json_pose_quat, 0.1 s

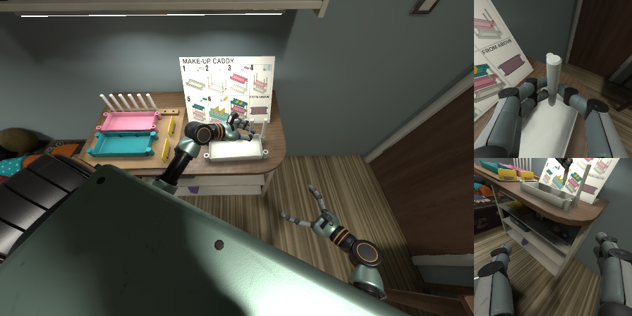R 387 -98 36, 46 82 -35, 89 -40 23, 126, tips 0 -75 146, 12 74 147, -12 74 147. L 551 177 141, 74 -49 -46, -55 -83 0, 10, tips 0 14 145, 12 -13 146, -12 -13 147. Base. Camera 113 29 677, 47 22 -86, 43 -90 0
{"right": {"position": [0.387, -0.098, 0.036], "rotation": [0.226, -0.651, -0.500, -0.524], "gripper": 0.126, "thumb": [0.000, -0.075, 0.146], "index": [0.012, 0.074, 0.147], "middle": [-0.012, 0.074, 0.147]}, "left": {"position": [0.551, 0.177, 0.141], "rotation": [0.151, 0.819, -0.248, 0.495], "gripper": 0.010, "thumb": [0.000, 0.014, 0.145], "index": [0.012, -0.013, 0.146], "middle": [-0.012, -0.013, 0.147]}, "base": [0.000, 0.000, 0.000]}

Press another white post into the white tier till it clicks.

{"left": {"position": [0.546, 0.127, 0.138], "rotation": [0.193, 0.795, -0.311, 0.483], "gripper": 0.000, "thumb": [0.000, 0.002, 0.140], "index": [0.012, -0.005, 0.143], "middle": [-0.012, -0.003, 0.143]}}
